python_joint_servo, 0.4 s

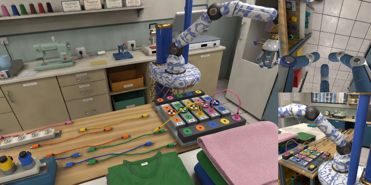R joints -43 37 -9 65 5 78 -35, 499 336 244, 0 -2 -100, 35 94 -2, 21, tips 0 -20 144, 15 9 144, -15 9 144. Torso joints 583. Base. Camera 1162 -591 612, -85 22 -48, 28 96 -7
arm.servo_j([-0.750, 0.653, -0.161, 1.140, 0.086, 1.367, -0.612])
arm.gripper.move(0.021)
arm.move_thumb(0.000, -0.020, 0.144)
arm.move_index(0.015, 0.009, 0.144)
arm.move_middle(-0.015, 0.009, 0.144)
torso.move(0.583)
base.move(0.000, 0.000, 0.000)

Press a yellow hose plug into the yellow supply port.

arm.servo_j([-0.719, 0.556, -0.277, 1.316, 0.094, 1.318, -0.299])
arm.gripper.move(0.031)
arm.move_thumb(0.000, -0.024, 0.146)
arm.move_index(0.021, 0.012, 0.147)
arm.move_middle(-0.020, 0.012, 0.147)
